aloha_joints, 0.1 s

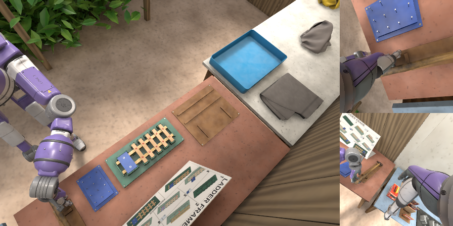R joints 112 59 -44 127 -101 108 -122, 431 -219 1182, 0 0 -100, 100 0 0, 72, tips 15 -12 123, 16 105 124, 6 43 75, -10 40 66. L joints 85 10 -62 65 69 -83 151, 571 -62 854, 13 -80 -58, 26 -54 80, 0, tips 65 -96 79, 23 -81 105, 5 -84 111, -13 -78 106. Torso joints 433. Base. Camera 845 259 1770, -26 34 -90, 69 72 8
[1.485, 0.182, -1.087, 1.129, 1.205, -1.449, 2.634, 0.00, 0.065, -0.096, 0.079, 0.023, -0.081, 0.105, 0.005, -0.084, 0.111, -0.013, -0.078, 0.106, 1.947, 1.035, -0.770, 2.214, -1.764, 1.893, -2.136, 0.75, 0.015, -0.012, 0.123, 0.016, 0.105, 0.124, 0.006, 0.043, 0.075, -0.010, 0.040, 0.066, 0.433, 0.000, 0.000, 0.000]

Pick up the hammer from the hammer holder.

[1.451, 0.204, -1.010, 1.110, 1.298, -1.419, 2.532, 0.00, 0.065, -0.096, 0.079, 0.023, -0.081, 0.104, 0.004, -0.084, 0.111, -0.013, -0.077, 0.106, 1.946, 1.035, -0.770, 2.215, -1.764, 1.893, -2.136, 0.74, 0.015, -0.012, 0.123, 0.015, 0.106, 0.124, 0.006, 0.043, 0.075, -0.010, 0.040, 0.066, 0.433, 0.000, 0.000, 0.000]
